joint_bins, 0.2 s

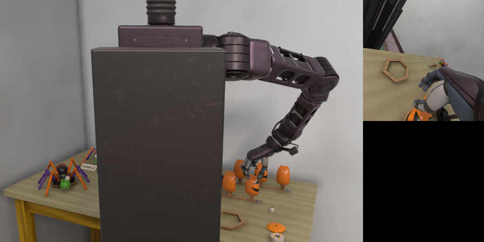R joints 73 64 -125 76 -21 48 48, 380 -309 124, 8 13 -99, -6 99 12, 27, tips 12 20 105, 20 59 106, 6 59 106, -8 34 55, -18 33 50. Torso joints 840. Base. Camera -785 -23 611, 97 -3 -24, -3 -100 0

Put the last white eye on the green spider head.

105 131 135 109 147 123 121 86 128 128 128 128 128 128 128 128 128 128 128 128 128 128 128 128 128 128 128
